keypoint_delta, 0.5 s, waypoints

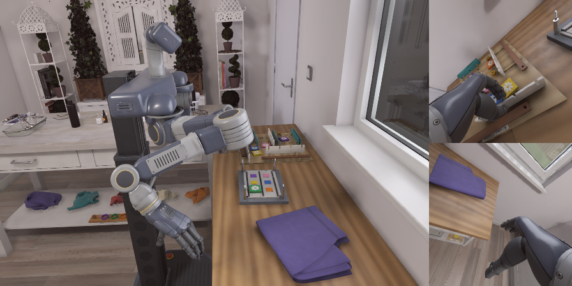R -124 555 603, 0 100 0, 96 0 -27, 96, tips 15 -12 123, 21 106 124, 4 106 125, -13 107 122, -28 104 102. L 153 686 1549, 0 100 0, -100 0 1, 16, tips 15 -31 125, 24 -62 125, 6 -63 125, -10 -40 67, -21 -39 60. Base. Camera 755, -2 40 92, 100 5 0

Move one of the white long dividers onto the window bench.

R500500500500500500500500500 L500517500505500501496500501t500500500i500500500m500500500r500500500l500500500 B500500500
